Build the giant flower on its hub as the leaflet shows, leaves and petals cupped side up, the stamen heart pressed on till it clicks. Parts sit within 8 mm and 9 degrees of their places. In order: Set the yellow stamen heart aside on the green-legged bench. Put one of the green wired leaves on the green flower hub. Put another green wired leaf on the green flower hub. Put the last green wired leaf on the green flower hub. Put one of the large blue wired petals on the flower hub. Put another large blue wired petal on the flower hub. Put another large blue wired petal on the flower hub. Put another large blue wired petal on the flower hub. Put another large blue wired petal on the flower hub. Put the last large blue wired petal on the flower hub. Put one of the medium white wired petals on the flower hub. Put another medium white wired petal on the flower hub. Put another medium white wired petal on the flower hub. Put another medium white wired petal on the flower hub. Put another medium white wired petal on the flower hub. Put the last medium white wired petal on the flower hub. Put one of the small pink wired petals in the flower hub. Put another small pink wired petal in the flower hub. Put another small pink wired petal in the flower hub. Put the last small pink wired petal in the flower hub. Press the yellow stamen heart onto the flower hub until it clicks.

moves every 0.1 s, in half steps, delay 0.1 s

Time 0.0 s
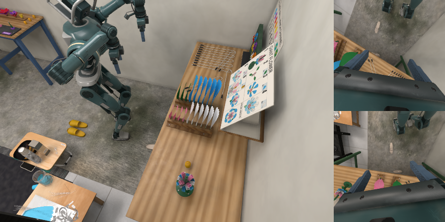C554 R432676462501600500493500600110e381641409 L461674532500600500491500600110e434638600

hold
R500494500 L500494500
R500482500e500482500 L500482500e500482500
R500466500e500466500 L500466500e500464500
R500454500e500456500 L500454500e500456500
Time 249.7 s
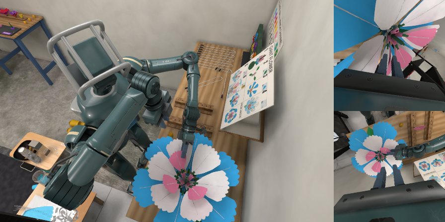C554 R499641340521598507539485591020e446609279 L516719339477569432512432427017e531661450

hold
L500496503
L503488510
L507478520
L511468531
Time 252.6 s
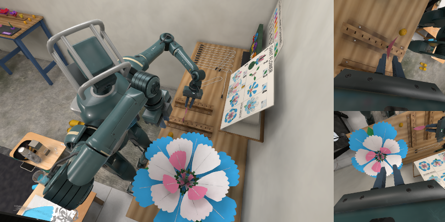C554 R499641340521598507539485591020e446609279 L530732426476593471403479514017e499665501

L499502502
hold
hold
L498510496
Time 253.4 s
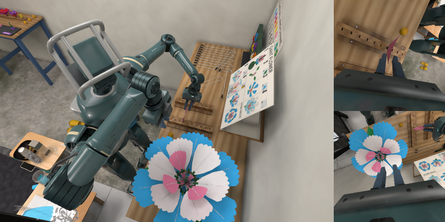C554 R499641340521598507539485591020e446609279 L528739424475593472403478514017e501666499

L495522494501500498483
L498512496
hold
L500500500
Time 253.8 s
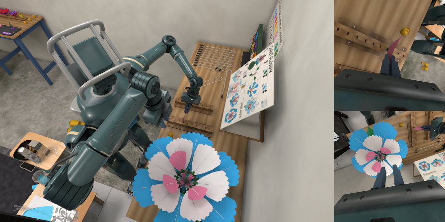C554 R499641340521598507539485591020e446609279 L527742423476593473403479514002e502667499

L500498500
L500490500498500499500
L499480502
L497472500500500497500
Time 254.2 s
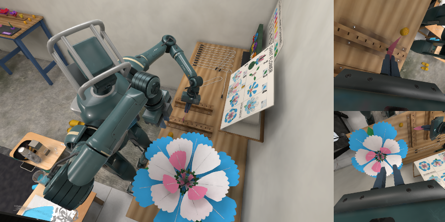C554 R499641340521598507539485591020e446609279 L527740423476593472403480514002e501667499

L496466499498500496500
L496460499
L499454494498498499500
L507444478499492504500
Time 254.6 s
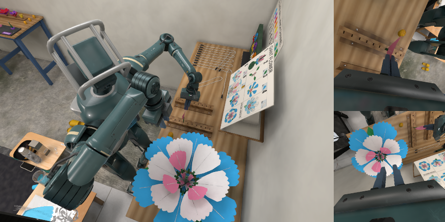C554 R499641340521598507539485591020e446609279 L527731423479593471403482514001e499665501

L516434457497486510500e528478476
R501500498 L527426435495482514500
L535418421493478515500
L537416412492476517500
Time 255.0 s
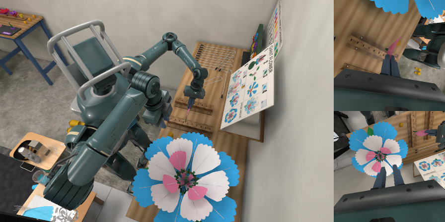C554 R499641340521598507539485591020e446609279 L532715410474590465404473501001e508660494

L537414410491474518500
L534418410491474518500
L532422409490476520500
L530432402490476520500e542472429
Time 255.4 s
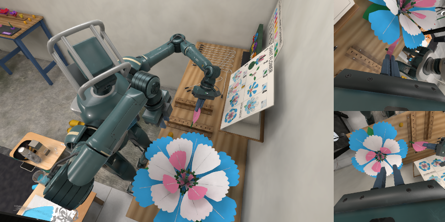C554 R499641340521598507539485591020e446609279 L540696389469583454410459486001e519655480

L526442394491474521500
L522462393495474524500
L517486392496476525500
L514512390499478524500
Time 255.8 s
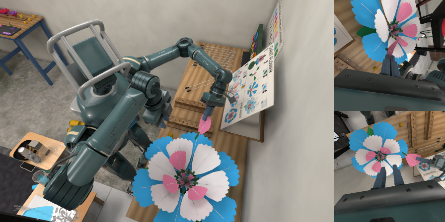C554 R499641340521598507539485591020e446609279 L545688366464575445423443471001e527652462

L511532387503478522500
L509552390506478522500
L503566401508482519500e512522406
L495570421507486513500e506524424
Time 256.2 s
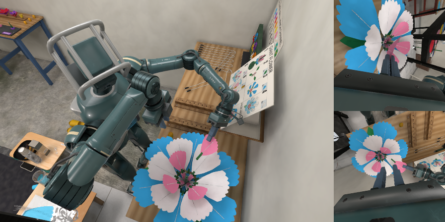C554 R499641340521598507539486591020e446609279 L546698342460571443440432458001e532656440

L491562443507490508500
L490548467504494505500
L491530485
L494514495
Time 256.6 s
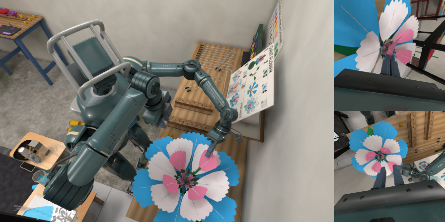C554 R499641340521598507539485591020e446609279 L544708333459571443445431453001e532661432

hold
hold
L502500501
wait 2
L500502500
